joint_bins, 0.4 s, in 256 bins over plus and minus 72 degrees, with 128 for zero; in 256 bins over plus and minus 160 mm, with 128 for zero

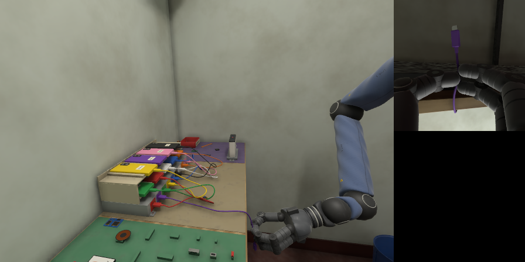R joints 39 40 -114 105 58 -23 -48, 618 -31 729, 83 48 -27, -50 87 1, 0, tips 0 -11 159, 15 8 161, -15 8 161. Torso joints 811. Base. Camera 495 499 1200, 49 -84 -23, -87 -49 -5

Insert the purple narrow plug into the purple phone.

131 131 129 136 123 121 127 0 128 132 126 128 125 127 128 125 126 128 128 128 128
